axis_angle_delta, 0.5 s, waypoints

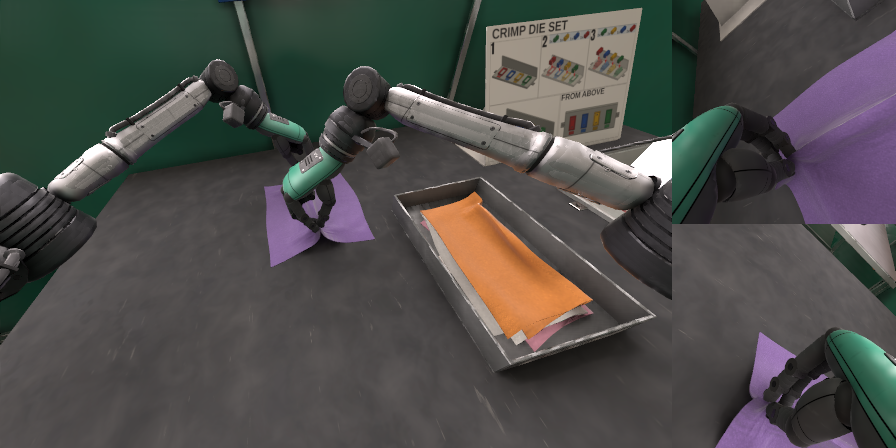R 495 136 47, 0 1 -100, -42 91 1, 0, tips 16 35 123, 24 45 124, 7 44 124, -10 43 56, -22 42 51. L 665 224 46, -1 1 -100, -48 88 1, 0, tips 16 -54 122, 24 -69 125, 6 -65 125, -11 -43 56, -22 -42 51. Base. Head 12 28. Camera 226 19 338, 67 18 -72, 20 -98 -7

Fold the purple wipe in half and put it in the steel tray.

right position: 0.0 0.0 0.2; thumb: 0.2 2.2 -0.9; index: -0.5 -1.0 -0.5; middle: -0.2 -0.8 -0.5; ring: 0.0 0.0 0.0; little: 0.0 0.0 0.0
left position: 0.0 -0.1 0.1; gripper: 0.0; thumb: 0.1 -1.5 -0.7; index: -0.1 0.7 -0.2; middle: 0.0 1.1 -0.4; ring: 0.0 0.0 0.0; little: 0.1 0.1 0.0
